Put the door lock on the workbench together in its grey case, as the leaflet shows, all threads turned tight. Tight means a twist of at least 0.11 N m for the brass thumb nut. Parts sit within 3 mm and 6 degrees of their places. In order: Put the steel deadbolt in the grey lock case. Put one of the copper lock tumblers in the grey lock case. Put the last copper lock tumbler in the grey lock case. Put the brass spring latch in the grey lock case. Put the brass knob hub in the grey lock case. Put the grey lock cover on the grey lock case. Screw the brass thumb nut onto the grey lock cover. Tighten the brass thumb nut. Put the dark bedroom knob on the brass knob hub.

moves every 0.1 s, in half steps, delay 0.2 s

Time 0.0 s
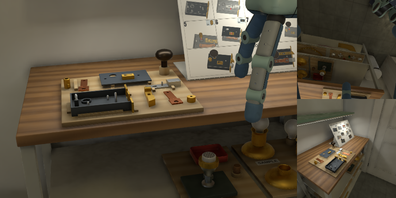C522 R538542368500600500401500512142t500418647i571541647m429541647e467440337

hold
B504500500
B513500500
B526500500
B538500500
B549500500
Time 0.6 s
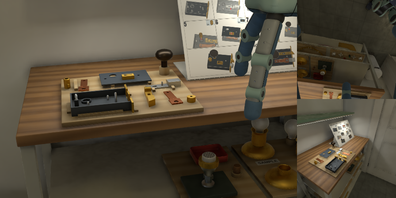C522 R538541371500600501401500512142t500418647i571541647m429541647e467440340

B556500500
B561500500
B563500500
B563500500
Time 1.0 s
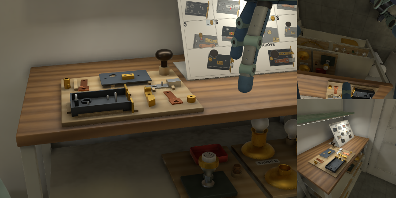C522 R542542397500600500401500512142t500418647i571541647m429541647e471440366

B560500499
B554500499
B544500500
B534500500
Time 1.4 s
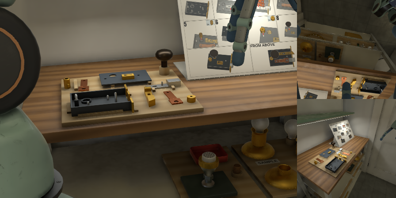C522 R545542420500600500401500512142t500418647i571541647m429541647e473440386

B522500500
B510500500
hold
hold
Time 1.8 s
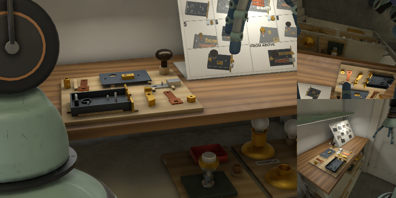C522 R546542434500600500401500512142t500418647i571541647m429541647e475440402

hold
hold
hold
hold
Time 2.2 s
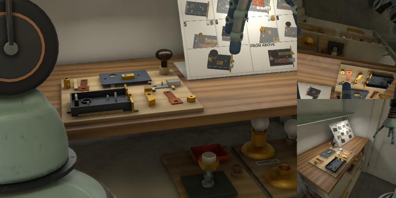C522 R546542433500600500401500512142t500418647i571541647m429541647e475440402

hold
R495508519500510500500t500511500i491495500m509495500
R489520542500520500500t500512500i490494500m510494500
R486528560500532500500t500511500i490495500m510495500
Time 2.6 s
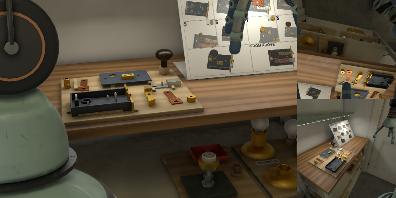C522 R546542433500600500401500513142t500418647i571541647m429541647e475440402

R483532572499546502500t500507499i491495499m509495499
R479540585499560502500t500506500i491495500m509495500
R476544595499572502500t500505500i491494500m509494500
R475546599499582502500t500506500i490494500m510494500
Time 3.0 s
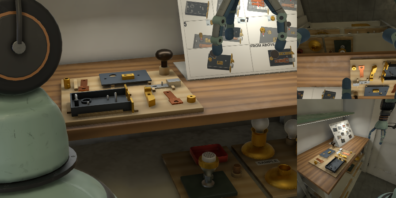C522 R542549450499600499412500547114t500434647i556532647m444532647e479444409

R475546601499588502500t500507500i490494500m510494500
R475548601498594501500t500508500i490494500m510495500
R475548601498598501500t500508500i490494500m510494500
R477548601498598499500t500508500i490494500m510494500
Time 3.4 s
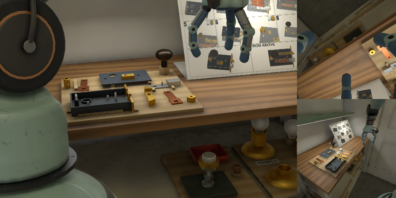C522 R537558469497600499450500587094t500440647i546526647m454526647e483449418

R477550601498598499500t500508500i489494500m510494500
R475550601498598501500t500508500i489494500m511494500
R475550601498596501500t500511500i490495500m510494500
R477550600496590499500t500512500i495497500m505497500
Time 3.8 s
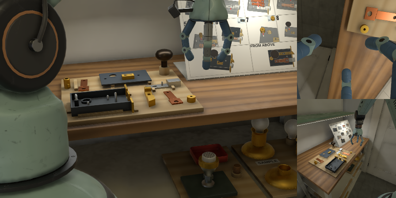C522 R531569491496600498520503598070t500450647i534520647m465520647e487459433

R478550596496582499500t500512500i497498500m504498500
R479548587498572499500t500509500m501499500
R482544576498560499500t500505498i491495497m509495497
R487538565498548499500t500505500i499500500m501500500
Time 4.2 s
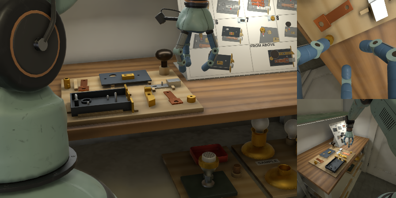C522 R526580512494600497575507566050t500464647i527516647m473516647e489474447

R490534553500538500500t500508498i491495497m509495497
R492532539500526500500t500502501i504502501m497502501
R493528527500516500500
R496516514501510498500
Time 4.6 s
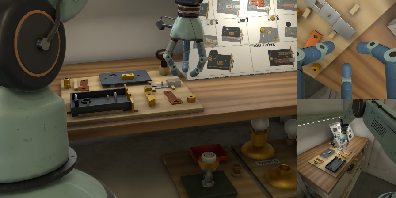C522 R523588525493600497593507537036t500472646i521513645m479512645e490489456

hold
R500500500502500501500
hold
hold
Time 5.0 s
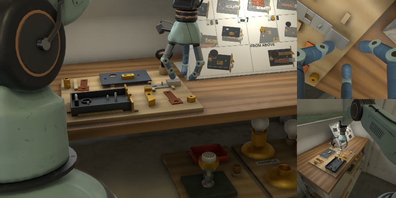C522 R522590528494600497595507532043t500470647i526515646m475515646e490494458

Rt500487500i493496501m507496501
Rt500484500i494497501m506496501
Rt500484500i494497501m506496501
Rt500489500i494496501m506496501
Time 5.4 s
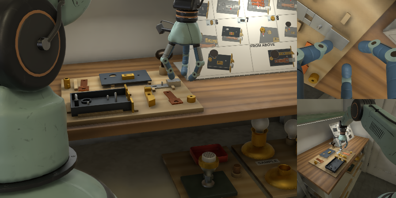C522 R522591528493600497595507532044t500464647i524514647m477514647e490494458

Ri493496500m507496500
Ri492495500m508496499
Ri492496498m507496498
hold
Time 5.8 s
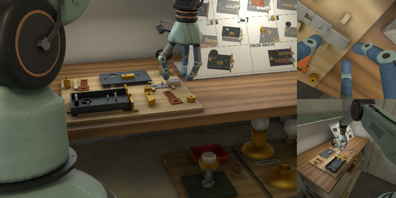C522 R522591528493600497595507532040t500450647i515509648m486508648e490494458

hold
hold
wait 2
R498508499
R494516498
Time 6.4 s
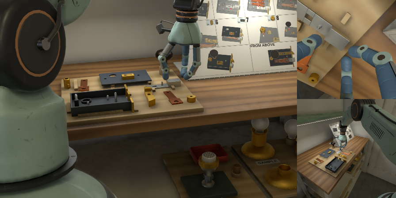C522 R522591528493600497595507532034t500449647i510506646m490506646e490494458

R494520500500498500500
R498518501
R500514500
R500512500
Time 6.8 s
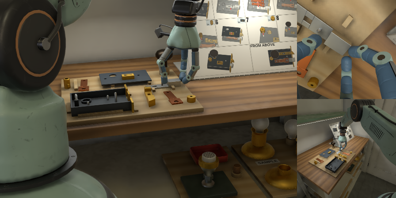C522 R521594527493600497594507533034t500449647i510506646m490506646e490495459

hold
hold
Rt500506500i495497499m506497499
Rt500518499i494495499m507496499
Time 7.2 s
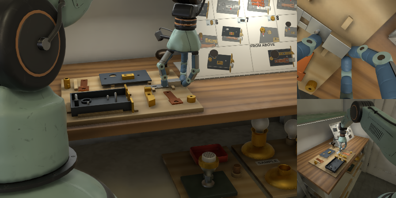C522 R521596527493600497594507533033t500449647i510506646m490506646e490496459

Rt500518499i493495499m507496499
Ri494496498m503498499
Ri493494496m503498498
Ri492492494m503497497
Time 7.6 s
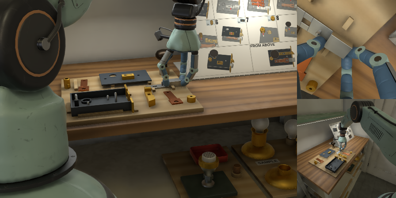C522 R521595527493600497594508533024t500457647i507505647m494504647e490496459

Ri493491494
Ri494490494m503497497
Ri495489494m502498498
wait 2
R501488498
R497472495
R484458483
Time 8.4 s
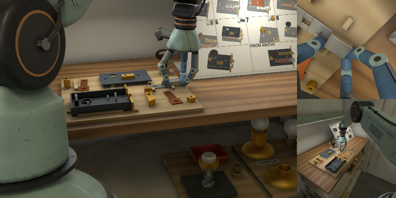C522 R521595527493600497594508533024t500456648i506504646m493504646e490496459

R468454464
R451456445500502500500
R438462431i499497499m504498499
R428468423500502500500i498496498m506497498
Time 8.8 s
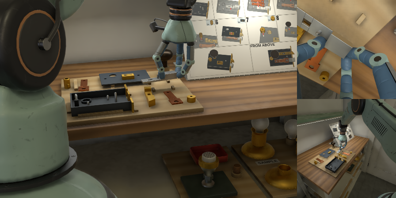C522 R516587522494600498594507533024t500457648i506505646m493504646e487486456

R427474418i497495496m507496497
R428484421498502501500i495492495m508494496
R434496428i493489494m507492495
R448512440498502501500i491488492m507491494
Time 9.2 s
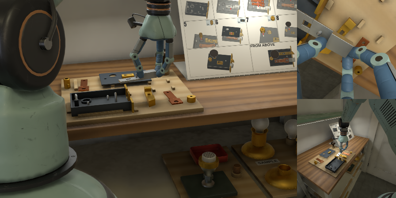C522 R501581505494600499595506531023t500458648i508506647m495505646e478466445

R461524454
R474534472
R489532489
R497522497
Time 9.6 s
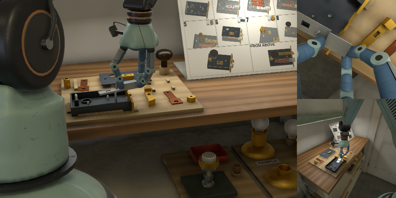C522 R491585493494600498595506530023t500456648i508503646m496503645e473459439

hold
hold
hold
R503500495512516509500
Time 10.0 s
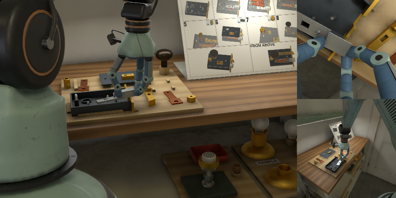C522 R490589492494600497595507530022t500456648i508503646m496502645e473461441

R507500489520528518500
R508502492515522512500
Ri496500500m499502501
R499502502i494500500m499506502
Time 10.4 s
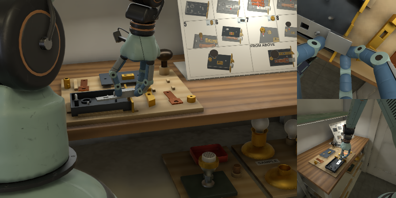C522 R491589491486599508598512518022t500456648i508503645m495499644e475459438

R499502502i492499499m498509502
R501502498i492495497m500503500
R502502494i491489494m501500499
R501502496i493486493m502498499
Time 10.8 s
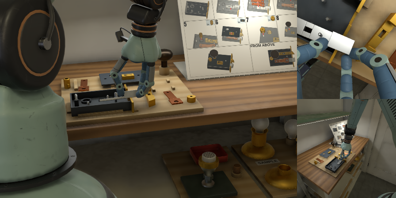C522 R490589492486599509598512517023t500460647i506508648m493505646e476459438

R500504500
hold
Ri502493497
Ri504491497
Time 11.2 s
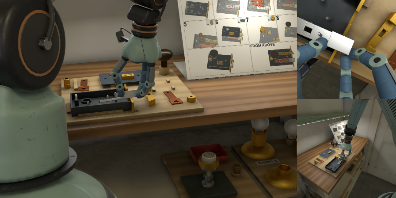C522 R491589492486599509598512517022t500459647i505507647m492503646e476459438

Ri505490497
R501500498i500488496
R500494500i496486495
R500488500i495485495
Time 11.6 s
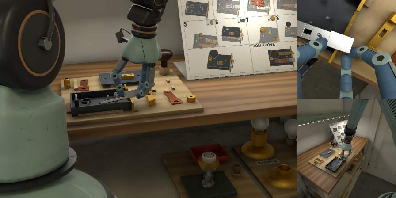C522 R491589492486599509598512517023t500460647i509507646m494503646e476459438

R500488500
hold
hold
hold
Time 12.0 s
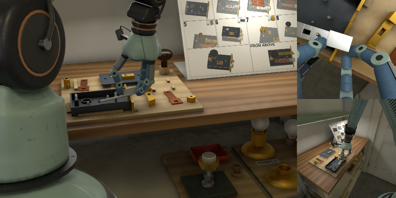C522 R491588491486599509598512517023t500458648i509505647m494503646e475458437

R498486501
R495474503
R487462509500502500500
R474458518499504502500
R462462527499504502500
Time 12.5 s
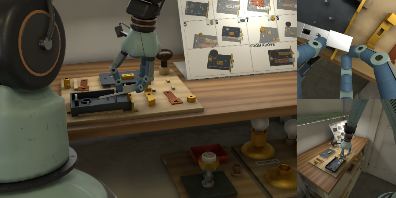C522 R490585492486599509598512517023t500458648i509505647m494503646e474457436

R458470534499504502500
R456478542499506502500
R456486548499506502500
R468496556502506501500
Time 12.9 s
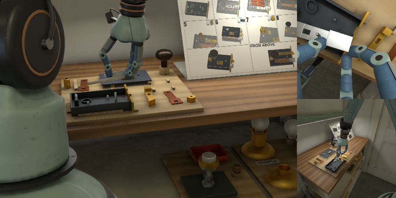C522 R483577497486599509598513515023t500458648i509504647m494503646e470454434

R482504559501506502500
R504514555499506502500
R524526548499506502500
R536534535
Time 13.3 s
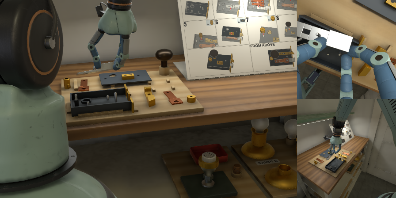C522 R476576508486599509599513510023t500458648i509504647m494503646e467458439

R541538525502504501500
R534538513502504501500
R523538506502504501500
R512530503
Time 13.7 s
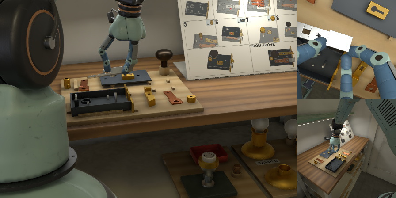C522 R482583517485598509599514506023t500458648i509504647m494503646e471466447

R504524501
hold
hold
R501500498
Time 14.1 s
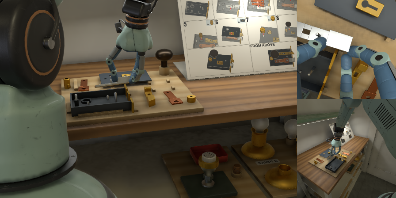C522 R485590518485598510599514505023t500458648i509504647m494503646e474471450

hold
hold
hold
R498506499
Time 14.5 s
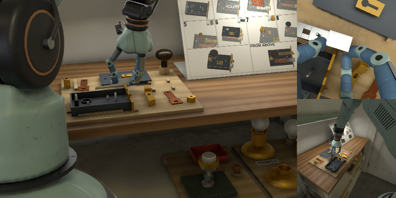C522 R486591518485598510599514505023t500458648i509504647m494503646e474471450

R498512499
R498516499
R499516502
R499512502
R500508500
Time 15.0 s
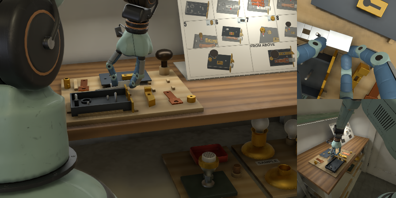C522 R485593518485598510599514505023t500458648i509504647m494503646e474472451

hold
R500504500
hold
hold
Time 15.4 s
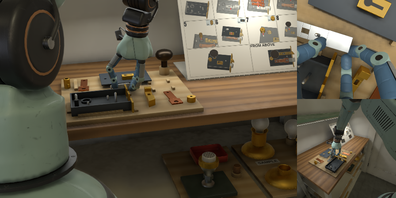C522 R485595518485598510599514505023t500458648i510504647m494503646e474473452

Rt500491500i504502500m496503501
Rt500484499i506504500
Rt500482499
R500502500t500485498
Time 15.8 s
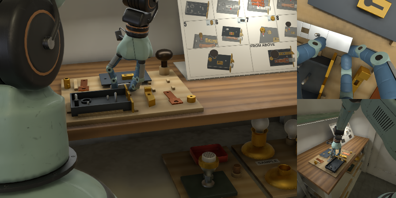C522 R485595518485598510599514505025t500457648i510504647m494503646e474473452

Rt500495499i500500501
R500500500t500506500i498499500
Rt500514501
hold
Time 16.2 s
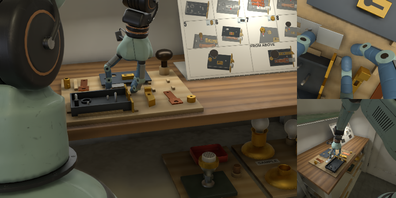C522 R485595518485598510599514505044t500439646i515508647m490506647e475473452

Rt500508500
hold
hold
Rt500504500
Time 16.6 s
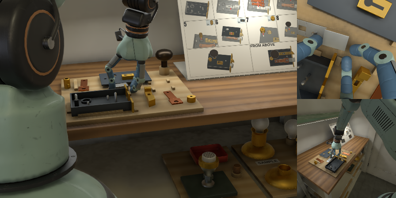C522 R485595518485598510599514505034t500452647i513506647m490506647e474473452

R500498500t500506500
R500486500t500506499
R499472502499494498500t500505499
R495466509494472492500
